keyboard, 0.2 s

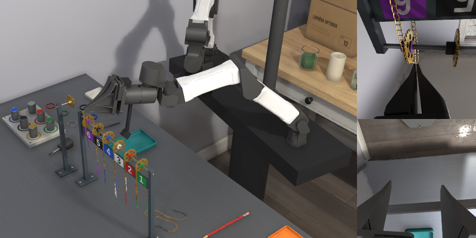R 119 1029 1656, -3 100 -3, 50 -1 -87, 75. L -228 842 1252, -88 -20 -43, 44 -1 -90, 2. Camera 1982, 2 57 82, 100 -3 0

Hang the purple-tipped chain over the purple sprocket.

L> a8 f4 s6 q1 x1
